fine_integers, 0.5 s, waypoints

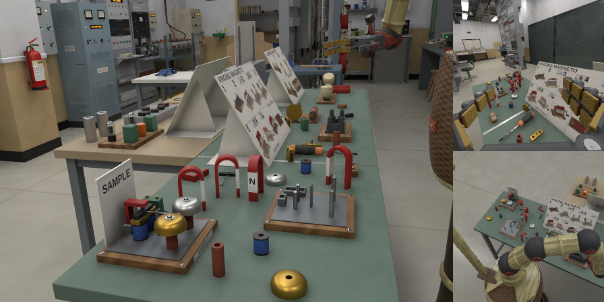R 424 -278 305, 65 76 -7, 76 -65 -3, 132. Base. Camera 498 1087 400, 22 -93 -31, -98 -22 -5
42369,-27847,30503,-17819,-7874,-16344,13194,0,0,0

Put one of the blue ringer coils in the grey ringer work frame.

42378,-27938,30455,-17807,-7836,-16355,13199,3064,13604,68
